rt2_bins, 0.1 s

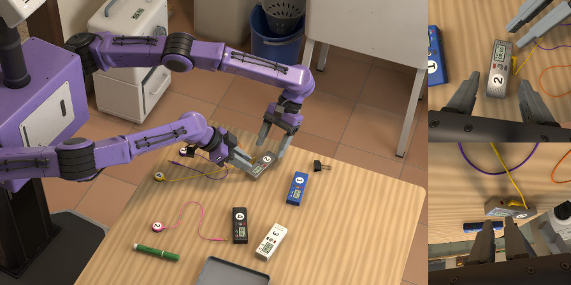R 595 253 56, 62 38 -69, -52 85 0, 19. L 630 338 59, -9 -52 -85, -98 18 0, 60. Camera 1136 -936 1530, -32 60 -73, 87 49 2

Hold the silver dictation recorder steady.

0 128 128 128 128 128 128 204 128 128 128 128 128 128 92
